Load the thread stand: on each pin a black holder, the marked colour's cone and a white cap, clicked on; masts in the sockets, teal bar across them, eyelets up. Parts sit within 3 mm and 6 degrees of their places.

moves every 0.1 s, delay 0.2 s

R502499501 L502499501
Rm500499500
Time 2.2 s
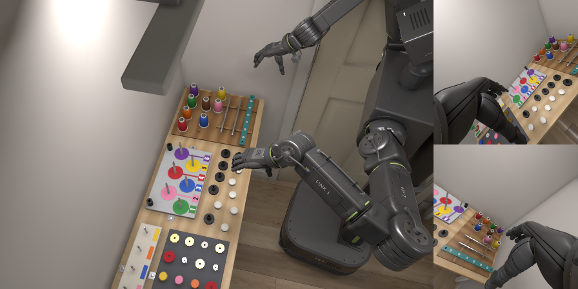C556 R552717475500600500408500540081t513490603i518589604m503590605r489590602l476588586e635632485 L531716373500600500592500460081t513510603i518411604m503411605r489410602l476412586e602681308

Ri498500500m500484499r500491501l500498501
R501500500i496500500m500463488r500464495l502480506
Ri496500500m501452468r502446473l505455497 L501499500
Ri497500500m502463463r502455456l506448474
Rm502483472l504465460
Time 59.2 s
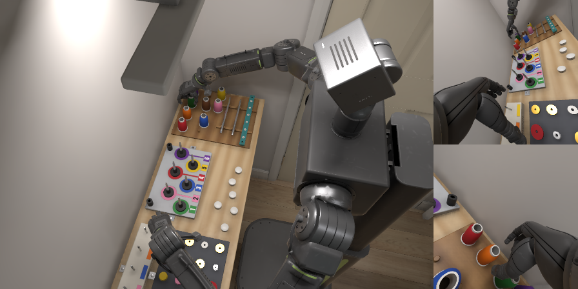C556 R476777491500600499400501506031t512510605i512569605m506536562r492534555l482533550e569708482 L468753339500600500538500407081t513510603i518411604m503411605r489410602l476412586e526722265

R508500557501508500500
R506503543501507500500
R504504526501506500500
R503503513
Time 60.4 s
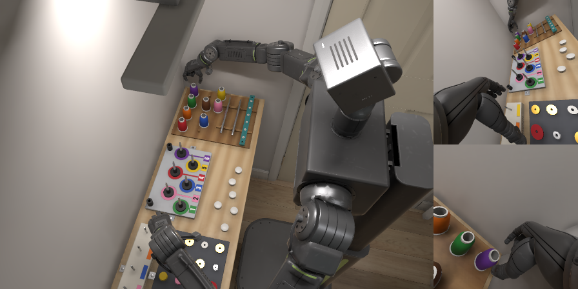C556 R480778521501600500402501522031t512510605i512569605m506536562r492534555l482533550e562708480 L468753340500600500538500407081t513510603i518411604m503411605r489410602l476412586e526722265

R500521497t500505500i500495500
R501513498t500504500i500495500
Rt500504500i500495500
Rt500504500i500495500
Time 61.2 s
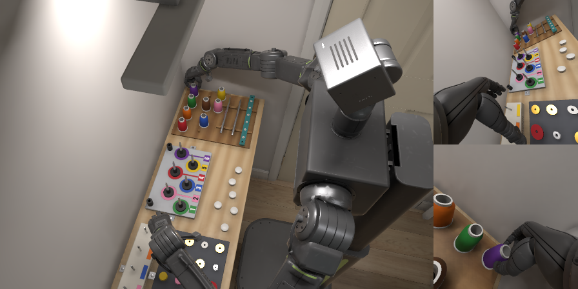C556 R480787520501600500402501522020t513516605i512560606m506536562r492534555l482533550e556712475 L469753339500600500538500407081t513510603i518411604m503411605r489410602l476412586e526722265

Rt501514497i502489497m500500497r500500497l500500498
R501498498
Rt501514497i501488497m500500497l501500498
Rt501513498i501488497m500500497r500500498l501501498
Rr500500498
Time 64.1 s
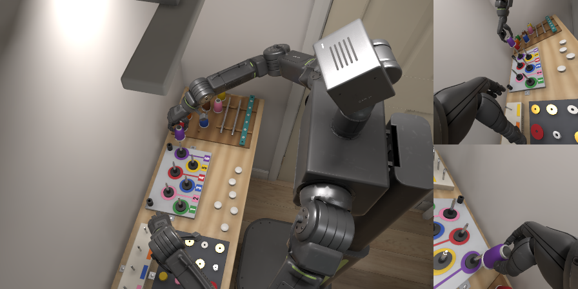C556 R470761440500600500402501482019t513517604i512559605m506538552r491536547l482535543e560710478 L468753339500600500538500407081t513510603i518411604m503411605r489410602l476412586e526722265

hold
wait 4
R502500501
hold
hold
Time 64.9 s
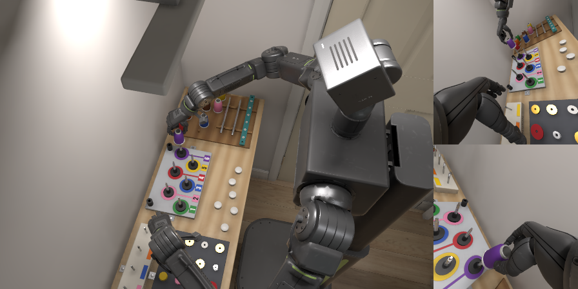C556 R469761437501600500402500480019t513517604i512559605m506538552r491536547l482535543e559712477 L468753339500600500538500407081t513510603i518411604m503411605r489410602l476412586e526722265

hold
R501500500
R501504500
R501510500
R501522500
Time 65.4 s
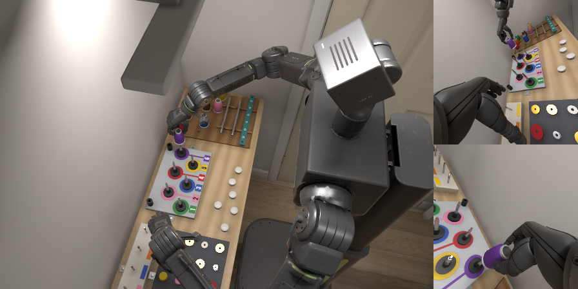C556 R470762438500600500402500480019t513517604i512559605m506538552r491536547l482535543e559712477 L468753339500600500538500407081t513510603i518411604m503411605r489410602l476412586e526722265

R501533500
R501538499
R501537499
R501531500
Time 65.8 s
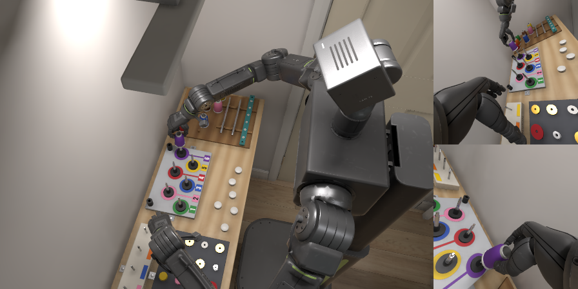C556 R470768438501600500402501480019t513517604i512559605m506538552r491536547l482535543e559714475 L468753339500600500538500407081t513510603i518411604m503411605r489410602l476412586e526722265

R501526500t500510498i502491498
R501518500t500503500i501497500
R502512499t500499500i500501500
R501506500t500499500i499501500
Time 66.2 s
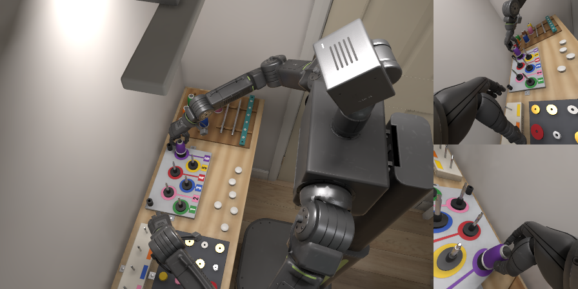C556 R470780438501600500402501480019t513517604i512559605m506538552r491536547l482535543e559718472 L468753339500600500538500407081t513510603i518411604m503411605r489410602l476412586e526722265

R501502500t500498500i499502500
Rt500498500i500502500
R501500500t500494500i500506500m500499502r500499501l500499501
Rt500494500i500507500m500499505r500498503
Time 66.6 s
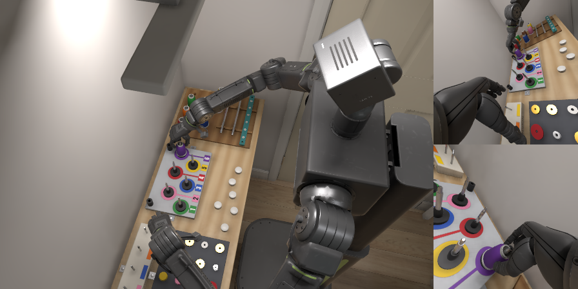C556 R470783438501600500402500480022t512515605i512561605m506538552r491536547l482535543e559720471 L468753339500600500538500407081t513510603i518411604m503411605r489410602l476412586e526722265

Rt500496500i500506500m500498506r500499505l501498504
Rm500499506r500499504l500499503
R501497500i501501500m500500505l501499505
R502489502r500500502
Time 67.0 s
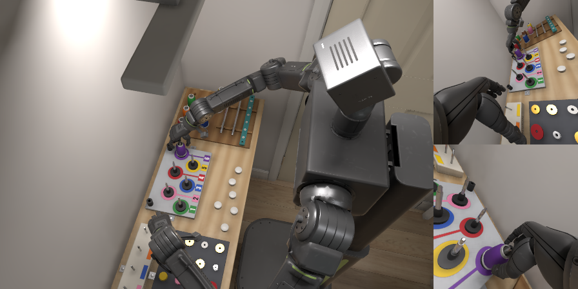C556 R470783438501600500402500480030t512510605i512568606m506537556r491534549l482534544e559720471 L468753339500600500538500407081t513510603i518411604m503411605r489410602l476412586e526722265

R505479508m500500502l501499503e504487512
R513473522500503500500r500500502
R522473538500506500500m500500501r500500502l500500501
R529481551500509500500
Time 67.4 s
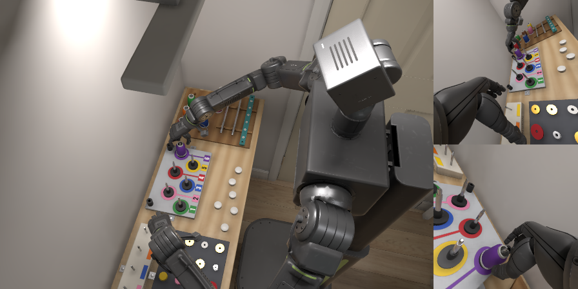C556 R470780439500600500402500480031t512509605i513569606m506537561r491534553l482533549e560718472 L468753339500600500538500407081t513510603i518411604m503411605r489410602l476412586e526722265

R532490558500510500500r500500502
R533497560500510500500r500500501
R533501561500510500500
R534503561500510500500
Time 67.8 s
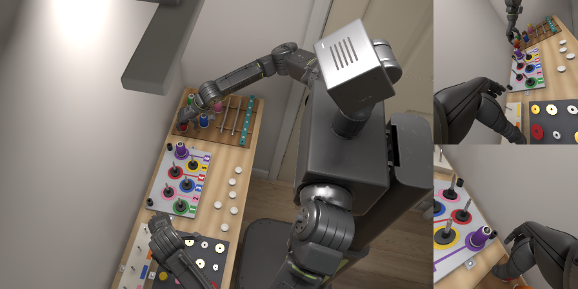C556 R478773454500600500401500489031t512509605i513569606m506537562r491534555l482533550e570710481 L469753339500600500538500407081t513510603i518411604m503411605r489410602l476412586e526722265

R534503561500510500500
R534502561500510500500
R534502561500509500500
R533502561501509500500
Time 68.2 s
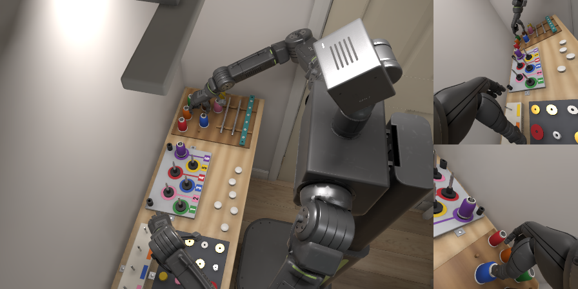C556 R490774475500600499400500500031t512509605i513569606m506537562r491534555l482533550e581701487 L468753339500600500538500407081t513510603i518411604m503411605r489410602l476412586e526722265

R533502561501509500500
R533503560501509500500
R532504557500509500500
R526506547500508500500
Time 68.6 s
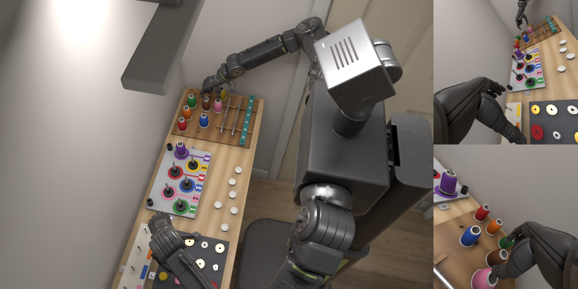C556 R501775495500600499401500511031t512509605i513569606m506537562r491534555l482533550e588692490 L469753340500600500538500407081t513510603i518411604m503411605r489410602l476412586e526722265

R519507534500507500500
R511505519
hold
hold
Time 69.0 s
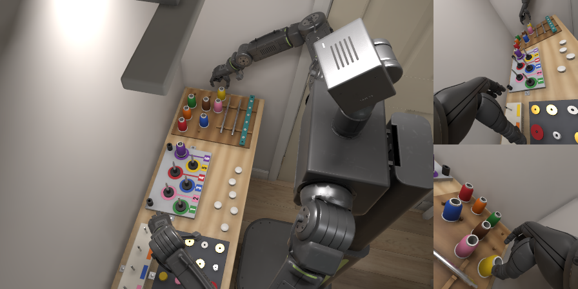C556 R510777512500600499402500521031t512509605i513569606m506537562r491534555l482533550e590689490 L469753340500600500538500407081t513510603i518411604m503411605r489410602l476412586e526722265

hold
hold
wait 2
R500499498
hold
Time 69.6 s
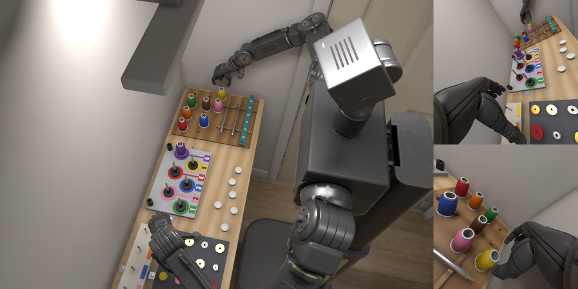C556 R511778515500600499403500522031t512509605i513569606m506537562r491534555l482533550e590690490 L468753340500600500538500407081t513510603i518411604m503411605r489410602l476412586e526722265

hold
hold
R501510498
R501520497t501503500i500497500
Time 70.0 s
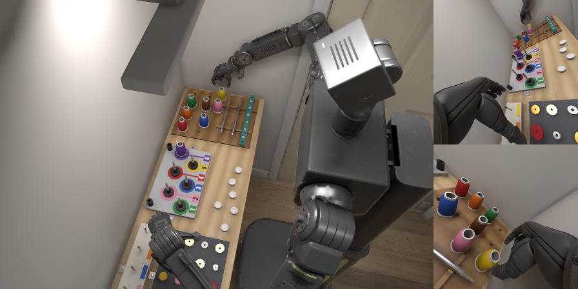C556 R511778514500600499403500522031t512509605i513569606m506537562r491534555l482533550e590690490 L468753340500600500538500407081t513510603i518411604m503411605r489410602l476412586e526722265

R501525497t501505500i500495500
R501522499t500505500
Rt500505500i500495500
R501506499t500504500i500495500
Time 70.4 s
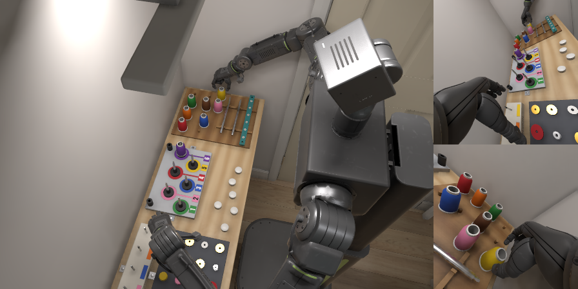C556 R511784514500600499403500522026t513512605i513565606m506537562r491534555l482533550e589694489 L468753340500600500538500407081t513510603i518411604m503411605r489410602l476412586e526722265

Rt500504500i500494500
Rt500504500i500494500
Rt500503499i500496499
Rt501507498i501492498m500500499r500500499l500500499
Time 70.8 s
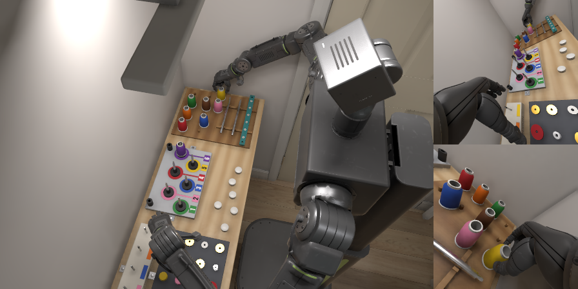C556 R511787514500600499403500522020t513516605i513561606m506537562r491534555l482533550e588696488 L469753340500600500538500407081t513510603i518411604m503411605r489410602l476412586e526722265

R500494499t501512497i502488497m500500497r500500497l500500498
R500483500l501500498
R499467495t500513498i501488497m500500497l501500498
R497452487501499500500m500500497r500500498l501501498
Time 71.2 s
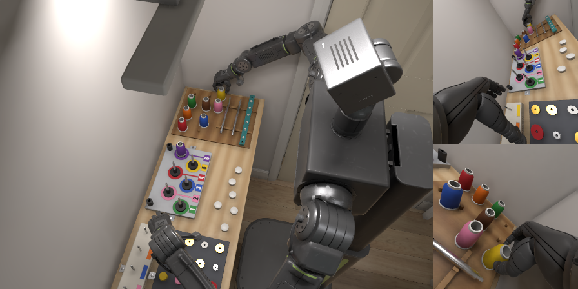C556 R511786514500600499403500522019t513517604i513559605m506537560r492534554l482533549e588696488 L468753340500600500538500407081t513510603i518411604m503411605r489410602l476412586e526722265

R493449472500496500500r500500498
R487457455500493500500m500500497r500500498l500500498
R483470442500490500500
R480481434500489500500m500500497r500500498l500500498
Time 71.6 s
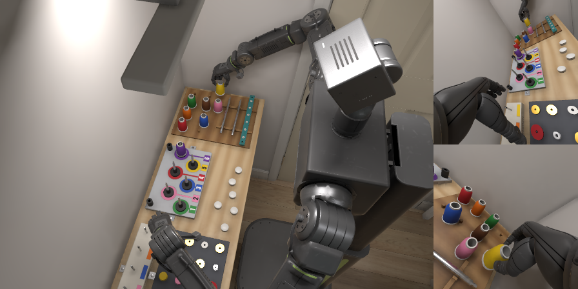C556 R509772509500600500402500520018t513517604i512559605m506537557r492534551l483534546e591686491 L469753340500600500538500407081t513510603i518411604m503411605r489410602l476412586e526722265

R479488430500489500500
R479491429499489500500
R479492430499489500500m500501498r500501498l500501499e484521497
R479492430499489500500
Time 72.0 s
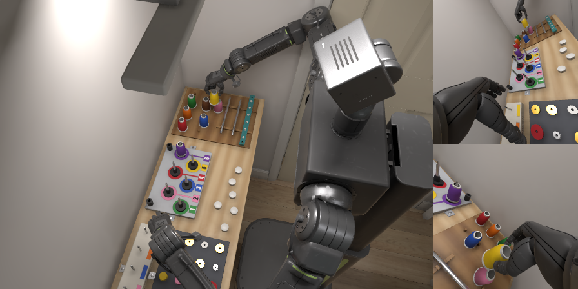C556 R502765487500600500400500508018t513517604i512559605m506537554r492534549l482534544e591685491 L468753340500600500538500407081t513510603i518411604m503411605r489410602l476412586e526722265

R479493430500489500500
R479493430500489501500
R479493431500489501500
R479492431500489500500
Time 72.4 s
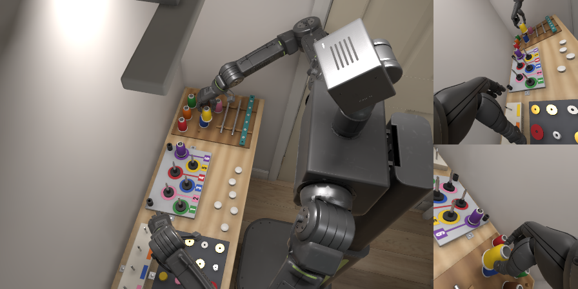C556 R495763463501600500400501495019t513517604i512559605m506538552r492534548l482534544e585693490 L468753339500600500538500407081t513510603i518411604m503411605r489410602l476412586e526722265

R479493431500489500500
R479494430499490500500
R482496437499491500500e462528477
R486499450499492501500e469520480
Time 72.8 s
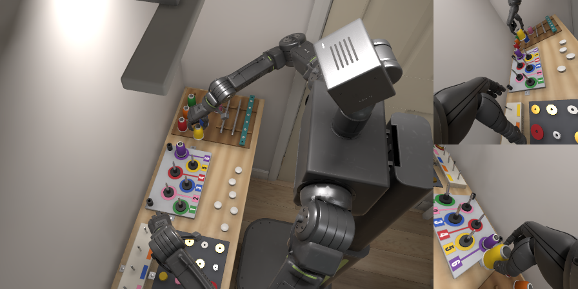C556 R487761440501600500402501482019t513517604i512559605m506538552r492534548l482534544e574705485 L468753339500600500538500407081t513510603i518411604m503411605r489410602l476412586e526722265

R491502468500494501500
R496502484
R499501494500498500500
hold
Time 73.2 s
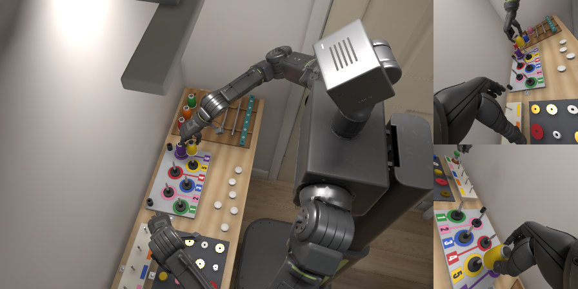C556 R482761424500600500404500474019t513517604i512559605m506538552r492534548l482534544e563713478 L468753339500600500538500407081t513510603i518411604m503411605r489410602l476412586e526722265

hold
R501499500
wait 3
R502499501
hold
hold
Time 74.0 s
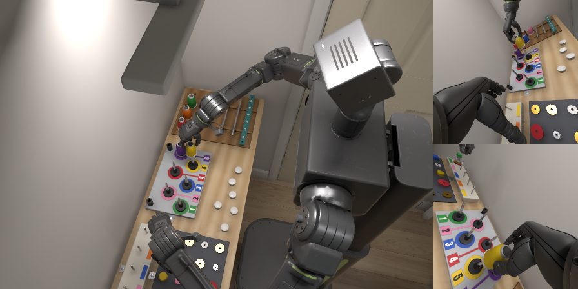C556 R482761423500600500404500472019t513517604i512559605m506538552r492534548l482534544e562713477 L468753339500600500538500407081t513510603i518411604m503411605r489410602l476412586e526722265

hold
R501505500
R501511500
R501523500
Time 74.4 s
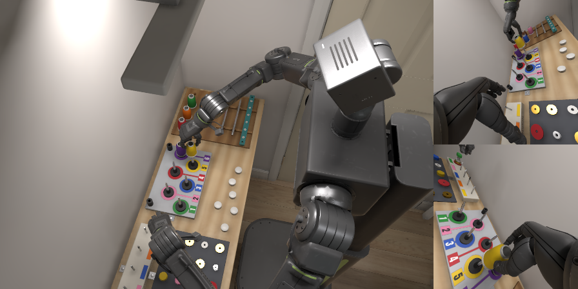C556 R482761423500600500404500472019t513517604i512559605m506538552r492534548l482534544e563713477 L468753339500600500538500407081t513510603i518411604m503411605r489410602l476412586e526722265

R501533500
R501538499
R502537500
R502532500
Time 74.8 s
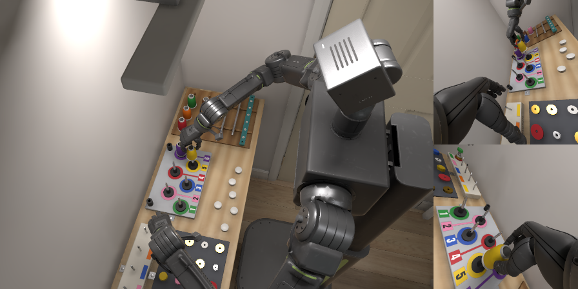C556 R482770423501600500404501472019t513517604i512559605m506538552r492534548l482534544e563716476 L468753339500600500538500407081t513510603i518411604m503411605r489410602l476412586e526722265

R501526500t500509498i502491498r500501499l500501499
R501519500t500503500i501497500r500501500l500500499
R501512500t500499500i500501500r500499500l500500501
R501506500t500499500i499501500r500499500l500499501
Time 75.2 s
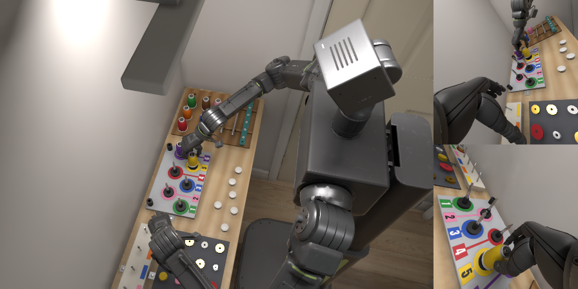C556 R482781423501600500404501472019t513517604i513559605m506538552r492535547l482535543e564720473 L468753339500600500538500407081t513510603i518411604m503411605r489410602l476412586e526722265

Rt500498500i499502500
Rt500498500i500502500
Rt500494500i500506500m500500502r500500501l500500501
Ri500507500m500499505r500500503l501499503
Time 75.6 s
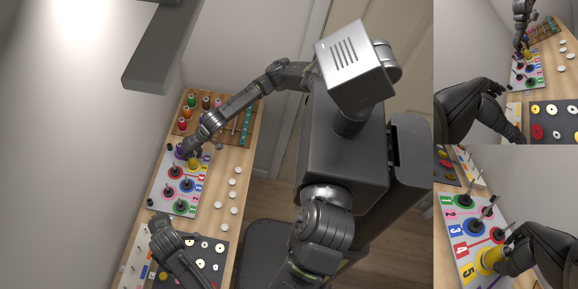C556 R482783423500600500404500472022t513515605i512562605m506538552r492534548l481534544e564721472 L468753339500600500538500407081t513510603i518411604m503411605r489410602l476412586e526722265

Ri500506500m500498506r500500506
Rm500499506l500500502
R501497500m500500505l500500501
R501488501r500500502l500500501
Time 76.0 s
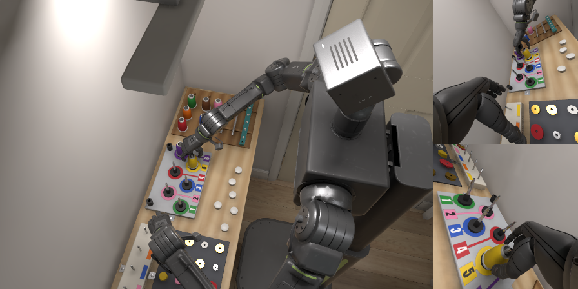C556 R482783423500600500404500472030t512510605i512569605m506536558r492534552l482533546e564721472 L468753339500600500538500407081t513510603i518411604m503411605r489410602l476412586e526722265

R499478506500501500500r500500502
R495470521500504500500m499500501l500500501
R490470538500507500500l500500501
R486480553500509500500l500500501
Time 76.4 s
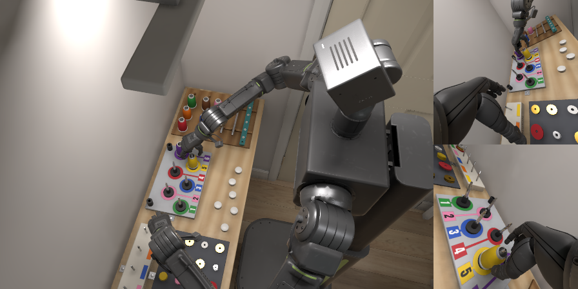C556 R482779424501600500404500473031t513509604i512569605m506537561r492534555l482533548e564720473 L468753339500600500538500407081t513510603i518411604m503411605r489410602l476412586e526722265

R484492562500510500500l501499502
R483501566500511500500
R483505567500511500500l500500501e498486508
R483507567500511501500
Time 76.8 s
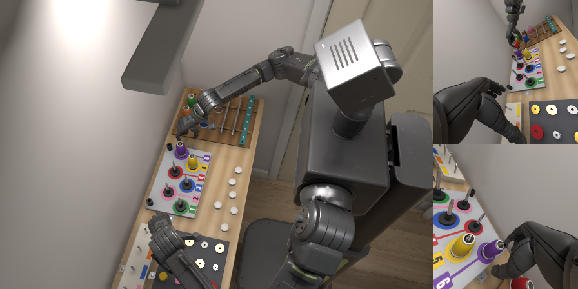C556 R477773442501600500401501483031t513509604i512569605m505536562r492534555l482533549e565714478 L468753339500600500538500407081t513510603i518411604m503411605r489410602l476412586e526722265

R484509563501510501500
R488510551501509501500
R492510536501507500500
R496506519
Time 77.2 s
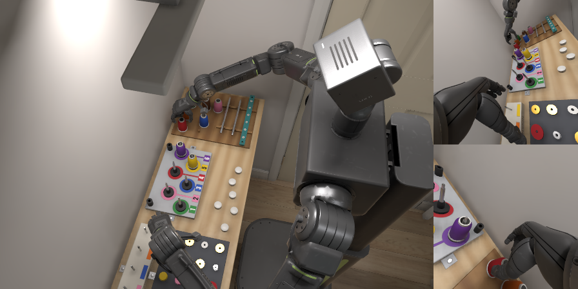C556 R471776464501600499400500495031t513509604i512569605m505536562r492534555l482533550e565710480 L468753339500600500538500407081t513510603i518411604m503411605r489410602l476412586e526722265

hold
hold
R501500500
R501500500500501500500
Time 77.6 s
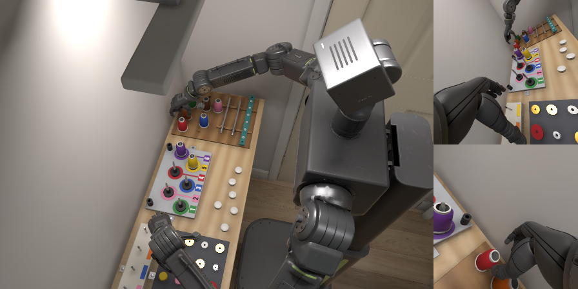C556 R469778471501600500400501500031t513509604i512569605m505536562r492534555l482533550e563710479 L468753339500600500538500407081t513510603i518411604m503411605r489410602l476412586e526722265

hold
hold
R501501499
R501510498
R500520498t500503500i500497500
